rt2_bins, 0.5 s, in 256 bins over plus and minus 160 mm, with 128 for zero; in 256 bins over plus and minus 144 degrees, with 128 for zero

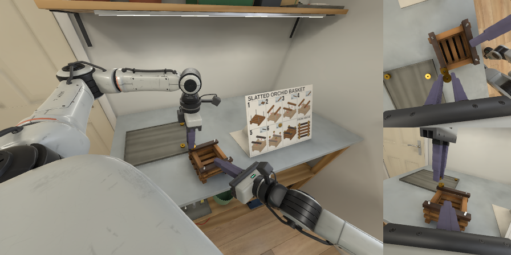R 417 184 100, 19 89 -41, 98 -21 1, 0. L 398 313 130, -1 1 -100, -57 -82 0, 24. Base. Head 43 40. Camera 132 58 524, 56 52 -64, 68 -73 0

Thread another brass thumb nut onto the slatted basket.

0 128 128 128 128 128 128 255 161 59 128 128 128 180 255 128 128 128 128 128
